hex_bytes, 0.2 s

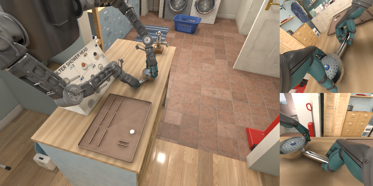R -21 768 881, 30 86 41, 81 0 -59, 9, tips 15 30 124, 15 62 125, 6 45 63, -10 43 56. L 75 739 991, 1 100 1, -28 0 96, 96, tips 16 14 122, 21 -110 122, 4 -107 125, -12 -101 122. Base. Camera 784, 0 69 72, 100 0 0

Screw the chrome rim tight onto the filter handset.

800800800800800800FFF8008008008008008008008008008008008007FE8007FB8167FFB6309E7F38047FE8008008008047F880C800800800800800800
